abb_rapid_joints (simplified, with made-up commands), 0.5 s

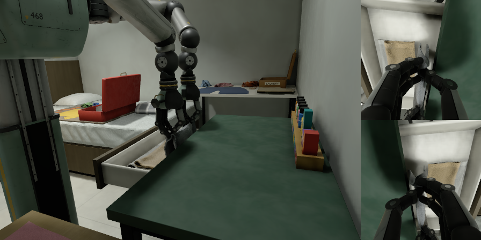R joints 88 -16 -116 76 -65 4 3, 432 143 886, 0 0 -100, -100 -1 0, 0, tips 0 -5 142, 23 2 144, 0 14 148, -23 2 144. L joints 94 56 -124 113 -60 -9 -35, 431 309 885, -1 -1 -100, 100 1 -1, 2, tips 0 6 143, 23 -4 144, 0 -13 148, -23 -5 145. Torso joints 825. Base. Camera 774 -521 1121, -41 88 -25, 91 41 -5
T_ROB_R: MoveAbsJ [88.2,-15.6,-116.0,76.3,-64.6,3.8,2.8], v10, fine, tool0;
T_ROB_R: g_MoveTo 0.4;
T_ROB_R: Set_thumb [0.0,-4.5,142.5];
T_ROB_R: Set_index [23.0,2.0,143.7];
T_ROB_R: Set_middle [0.0,13.6,148.0];
T_ROB_R: Set_ring [-23.0,1.8,143.7];
T_ROB_L: MoveAbsJ [94.2,55.8,-124.1,112.8,-60.4,-8.7,-35.4], v10, fine, tool0;
T_ROB_L: g_MoveTo 1.8;
T_ROB_L: Set_thumb [0.0,6.5,142.7];
T_ROB_L: Set_index [23.0,-4.1,144.2];
T_ROB_L: Set_middle [0.0,-13.1,147.6];
T_ROB_L: Set_ring [-23.0,-4.7,145.0];
Set_torso [824.7];
Set_base [0.0,0.0,0.0];

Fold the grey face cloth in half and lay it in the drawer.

T_ROB_R: MoveAbsJ [85.6,-16.3,-117.8,74.2,-63.1,2.6,1.9], v50, fine, tool0;
T_ROB_R: g_MoveTo 0.0;
T_ROB_R: Set_thumb [0.0,5.0,137.6];
T_ROB_R: Set_index [23.0,2.0,144.1];
T_ROB_R: Set_middle [0.0,1.4,143.7];
T_ROB_R: Set_ring [-23.0,0.4,143.1];
T_ROB_L: MoveAbsJ [89.2,55.5,-121.8,110.7,-59.4,-11.2,-37.2], v60, fine, tool0;
T_ROB_L: g_MoveTo 0.0;
T_ROB_L: Set_thumb [0.0,-2.6,138.3];
T_ROB_L: Set_index [23.0,-3.1,143.9];
T_ROB_L: Set_middle [0.0,-1.3,143.3];
T_ROB_L: Set_ring [-23.0,-2.8,143.6];
Set_torso [823.1];
Set_base [0.0,-0.1,0.0];
